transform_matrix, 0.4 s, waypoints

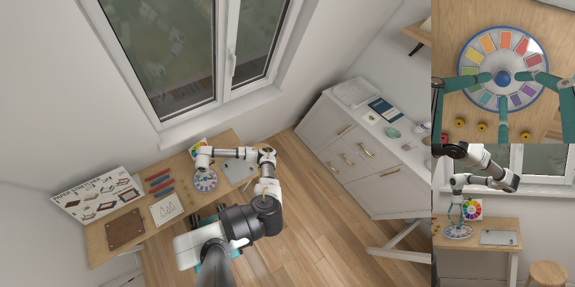R 380 -63 829, 1 0 -100, -99 12 0, 42, tips 0 -27 199, 23 14 200, -24 14 200. Base. Camera 37 -28 1996, 44 -15 -89, -33 -94 0
matrix: -0.118 -0.993 0.005 0.380 -0.993 0.118 0.003 -0.063 -0.003 -0.005 -1.000 0.829; gripper: 0.042; thumb: 0.000 -0.027 0.199; index: 0.023 0.014 0.200; middle: -0.024 0.014 0.200
base: 0.000 0.000 0.000

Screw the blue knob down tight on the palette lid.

matrix: -0.121 -0.993 0.001 0.344 -0.993 0.121 0.003 -0.073 -0.003 -0.001 -1.000 0.917; gripper: 0.041; thumb: 0.000 -0.027 0.200; index: 0.023 0.015 0.200
